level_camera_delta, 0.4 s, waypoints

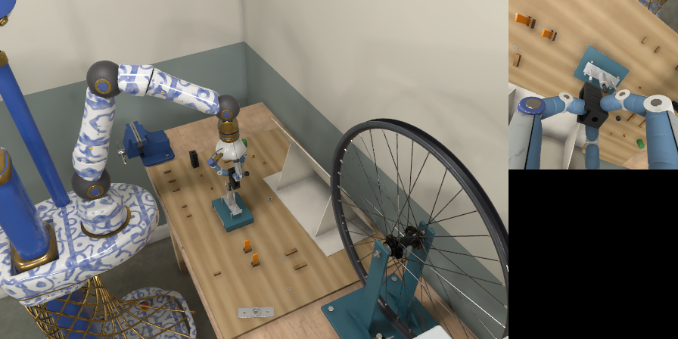R -106 930 1035, 0 100 0, -43 0 90, 22, tips 0 -16 131, 18 8 132, -19 9 132. Base. Camera 1140, -3 66 75, 100 4 0

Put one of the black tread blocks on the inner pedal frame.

R498506494504500503485t500501500i488499493m511498494 B500500500
